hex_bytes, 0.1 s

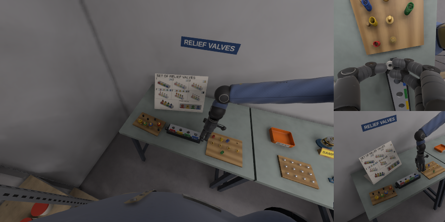R 269 765 423, 1 100 1, -57 1 -82, 7, tips 0 -17 159, 15 16 161, -15 10 160. Base. Camera 831, 0 77 64, 100 0 0

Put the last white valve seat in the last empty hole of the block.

74D84A80C8018057DFF988008008008008008008008008007FF7FF7FD
